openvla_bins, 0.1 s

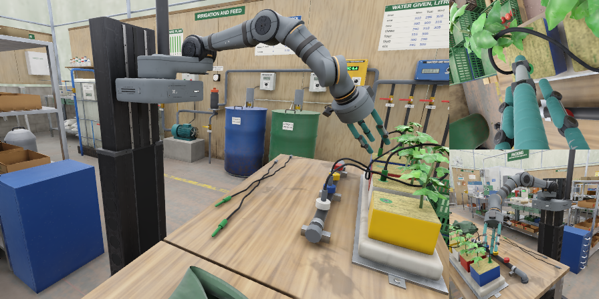R 488 -22 787, 65 65 39, -5 54 -84, 46. Base. Camera 320, 2 -97 -25

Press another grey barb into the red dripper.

126 125 126 128 128 128 92 128 128 128
